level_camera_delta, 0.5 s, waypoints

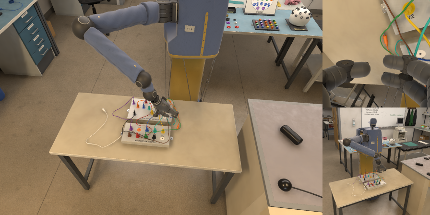R 63 1074 839, 48 87 11, -75 34 57, 17, tips 0 -20 159, 15 19 160, -15 19 160. Base. Camera 1249, 0 77 64, 100 0 0

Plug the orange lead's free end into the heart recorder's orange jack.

R528502522449409509500t500500500i500500500m500500500 B500500500
